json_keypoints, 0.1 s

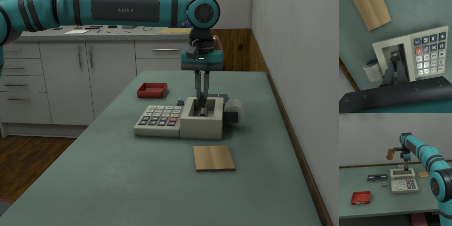R 859 102 113, 0 0 -100, -100 3 0, 9. Camera 903 -825 412, -14 92 -36, 99 13 -3
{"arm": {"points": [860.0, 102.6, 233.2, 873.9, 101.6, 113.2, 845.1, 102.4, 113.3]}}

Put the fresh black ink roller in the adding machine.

{"arm": {"points": [858.8, 109.7, 227.7, 868.2, 109.3, 107.7, 848.2, 110.0, 107.8]}}
